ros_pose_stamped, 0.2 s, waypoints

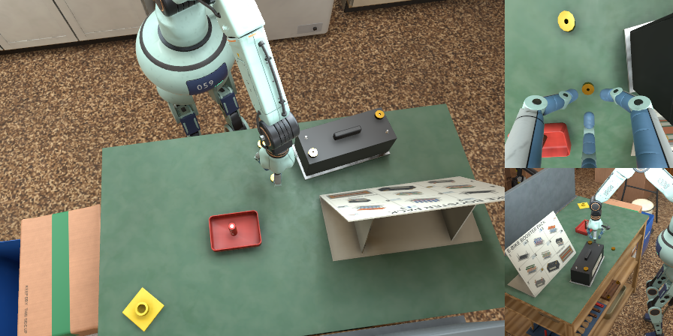R 499 9 66, -1 0 -100, 85 53 0, 39, tips 0 -27 146, 24 14 147, -24 14 147. Base. Camera 850 -241 1097, -35 18 -92, 51 86 -3
pose: {position: {x: 0.4986, y: 0.0094, z: 0.0655}, orientation: {x: -0.484, y: -0.875, z: 0.000, w: 0.003}}
gripper: {position: 0.0392}
thumb: {thumb_x: 0.0000, thumb_y: -0.0273, thumb_z: 0.1463}
index: {index_x: 0.0239, index_y: 0.0140, index_z: 0.1466}
middle: {middle_x: -0.0239, middle_y: 0.0142, middle_z: 0.1470}
base: {forward: 0.0000, left: 0.0000, turn_left: 0.000}

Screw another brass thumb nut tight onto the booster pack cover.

pose: {position: {x: 0.4988, y: 0.0094, z: 0.0465}, orientation: {x: -0.480, y: -0.877, z: -0.003, w: 0.000}}
gripper: {position: 0.0389}
index: {index_x: 0.0244, index_y: 0.0138, index_z: 0.1463}
middle: {middle_x: -0.0238, middle_y: 0.0142, middle_z: 0.1471}
base: {forward: 0.0000, left: 0.0002, turn_left: 0.000}
